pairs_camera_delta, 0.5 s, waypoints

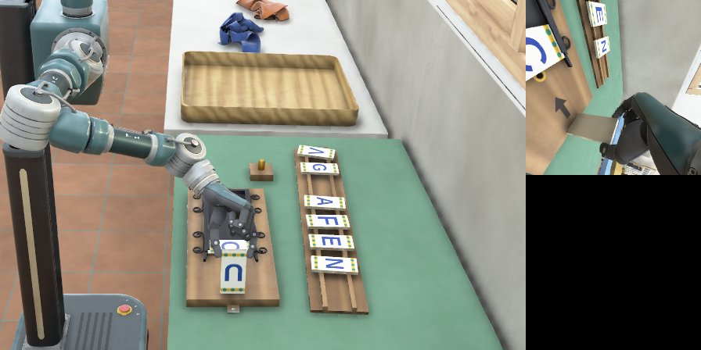R -57 153 1526, 1 96 -29, 99 2 10, 30, tips 15 16 124, 14 76 125, 7 44 64, -10 43 56, -22 41 52. Base. Camera 1029, 6 -86 -51

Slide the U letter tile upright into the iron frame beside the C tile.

position x=+0 y=+1 z=+2 rotation rx=+0.1 ry=+0.0 rz=+0.1 grip=-14 thumb thumb_x=+0 thumb_y=+8 thumb_z=-1 index index_x=+2 index_y=-9 index_z=-1 middle middle_x=+0 middle_y=+1 middle_z=-1 ring ring_x=+0 ring_y=+0 ring_z=+0 little little_x=+0 little_y=+0 little_z=+0 | base forward=+0 left=+0 turn_left=+0.0
